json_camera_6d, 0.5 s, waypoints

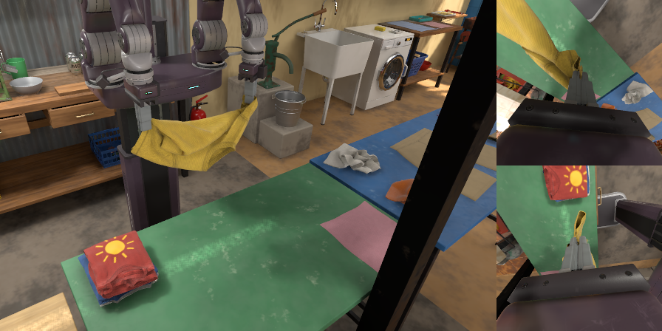R -279 -110 955, -6 83 55, -62 -46 63, 5. L 6 -214 1142, -5 84 54, 39 -48 78, 3. Base. Camera 1709, 6 -84 -55
{"right": {"position": [-0.279, -0.110, 0.955], "rotation": [-0.782, 0.302, -0.545, -0.620, -0.462, 0.634], "gripper": 0.005}, "left": {"position": [0.006, -0.214, 1.142], "rotation": [-0.918, -0.252, 0.305, 0.392, -0.481, 0.784], "gripper": 0.003}, "base": [0.000, 0.000, 0.000]}

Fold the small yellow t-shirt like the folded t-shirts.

{"right": {"position": [-0.285, -0.098, 0.954], "rotation": [-0.771, 0.306, -0.558, -0.633, -0.455, 0.626], "gripper": 0.002}, "left": {"position": [0.006, -0.205, 1.145], "rotation": [-0.919, -0.250, 0.304, 0.390, -0.481, 0.785], "gripper": 0.000}, "base": [0.000, 0.000, 0.000]}
